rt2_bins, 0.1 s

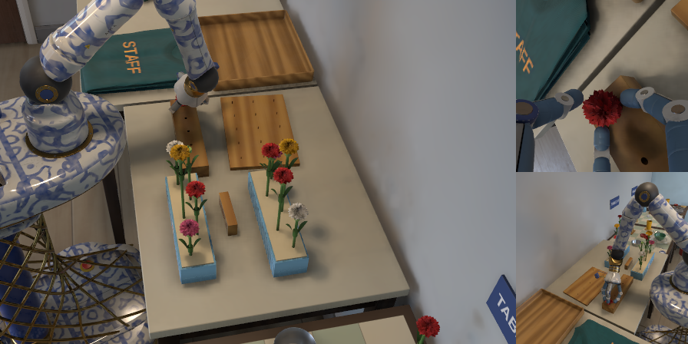R 435 79 65, 9 65 -76, -10 -75 -65, 45, tips 0 -30 147, 26 15 146, -26 15 146. Base. Camera -184 -1195 1225, 40 57 -72, 84 -54 4

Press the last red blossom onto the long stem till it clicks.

0 128 128 129 128 128 128 190 128 128 128 128 128 128 129 128 128 128 128 128
